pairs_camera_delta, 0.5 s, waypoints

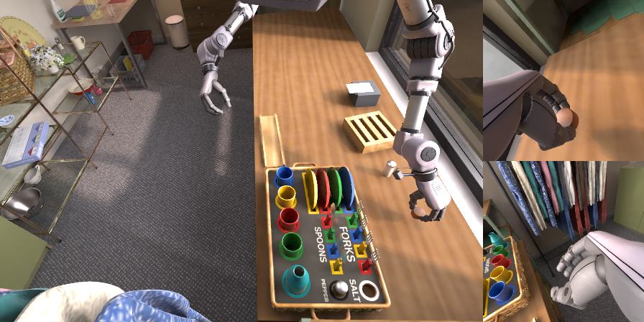R -67 -197 928, 63 75 20, -70 66 -29, 26, tips 15 26 125, 22 67 125, 5 67 125, -13 68 122, -33 68 109. L 588 170 826, 9 64 76, -48 -65 60, 27, tips 14 -25 124, 22 -67 125, 5 -67 125, -11 -40 61, -27 -38 55. Base. Camera 851, -9 -64 -77

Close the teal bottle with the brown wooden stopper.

R: position x=+0 y=+0 z=+0 grip=-1 thumb thumb_x=+0 thumb_y=+0 thumb_z=+0 index index_x=+0 index_y=+0 index_z=+0 middle middle_x=+0 middle_y=+0 middle_z=+0 ring ring_x=+0 ring_y=+0 ring_z=+0 little little_x=+0 little_y=+0 little_z=+0 | L: position x=-72 y=-14 z=-85 rotation rx=-2.0 ry=+4.5 rz=+1.0 grip=-15 thumb thumb_x=+6 thumb_y=-40 thumb_z=-17 index index_x=-2 index_y=+20 index_z=-7 middle middle_x=+0 middle_y=+19 middle_z=-8 ring ring_x=+0 ring_y=-1 ring_z=-4 little little_x=+0 little_y=-1 little_z=-3
